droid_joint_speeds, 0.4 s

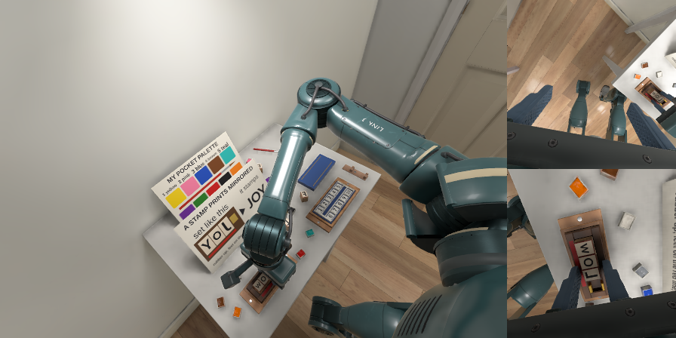R joints 95 41 -106 125 -94 77 -160, 345 -128 40, 0 1 -100, 90 -45 -1, 33. L joints 117 39 -92 108 -65 98 -110, 394 134 252, 0 0 -100, 0 -100 0, 110. Torso joints 321. Base. Camera 291 24 623, 23 -59 -77, -96 -26 -8

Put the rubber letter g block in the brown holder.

[0.05, 0.01, 0.04, 0.01, 0.07, 0.04, 0.00, 0.70, 0.00, 0.00, 0.00, 0.00, 0.00, 0.00, 0.00, 0.00, 0.000, 0.000, 0.000, 0.000]
